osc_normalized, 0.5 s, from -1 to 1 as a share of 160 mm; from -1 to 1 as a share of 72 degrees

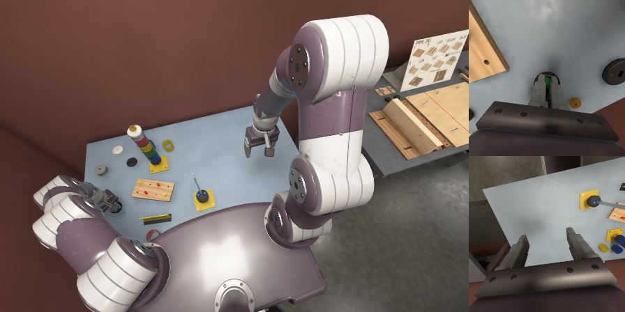R 330 -214 392, 0 0 -100, 0 100 0, 76. L 426 457 33, 0 -1 -100, -59 81 0, 12. Base. Camera 5 -19 995, 47 -15 -87, -30 -95 0

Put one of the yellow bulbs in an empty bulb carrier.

[0.000, 0.000, 0.000, 0.000, 0.000, 0.000, -0.61, 0.000, -0.003, 0.098, 0.003, 0.000, -0.003, 0.54, 0.000, 0.000, 0.000]
